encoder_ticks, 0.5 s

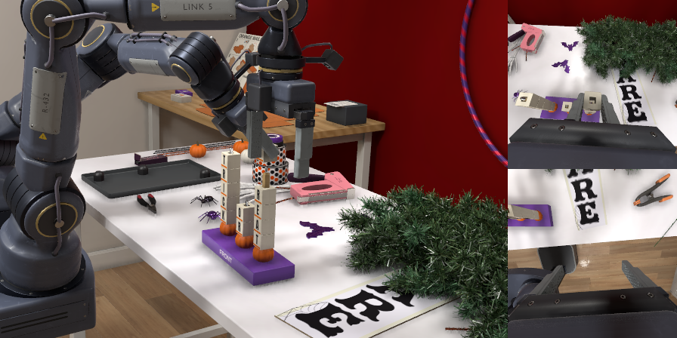R joints -3 1 -36 75 -16 93 -36, 321 -501 302, 0 0 -100, 0 -100 0, 110. L joints -45 65 47 55 -85 86 79, 453 -279 253, 64 -6 -77, -9 -100 0, 29. Torso joints 504. Base. Camera -254 -1316 571, 53 80 -27, 84 -54 3
2017,2060,1636,2901,1865,3102,1642,110,1535,2791,2584,2679,1080,3029,2948,29,504,0,0,2048

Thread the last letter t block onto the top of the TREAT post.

2017,2061,1636,2901,1865,3102,1641,110,1546,2796,2577,2710,1077,3008,2970,24,504,0,0,2048
